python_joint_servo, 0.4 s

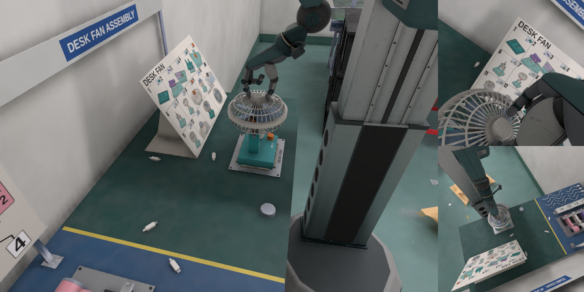R joints 99 55 137 -48 8, 21 -377 226, 8 -1 -100, -26 -97 -1, 26, tips 16 18 124, 15 75 125, 7 43 71. Torso joints 939. Base. Camera 728 -350 608, -76 -16 -63, -17 98 -4
arm.servo_j([1.726, 0.954, 2.389, -0.842, 0.135])
arm.gripper.move(0.026)
arm.move_thumb(0.016, 0.018, 0.124)
arm.move_index(0.015, 0.075, 0.125)
arm.move_middle(0.007, 0.043, 0.071)
torso.move(0.939)
base.move(0.000, 0.000, 0.000)

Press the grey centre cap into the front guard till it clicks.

arm.servo_j([1.726, 0.905, 2.414, -0.819, 0.135])
arm.move_thumb(0.016, 0.018, 0.125)
arm.move_index(0.016, 0.075, 0.125)
arm.move_middle(0.007, 0.044, 0.073)
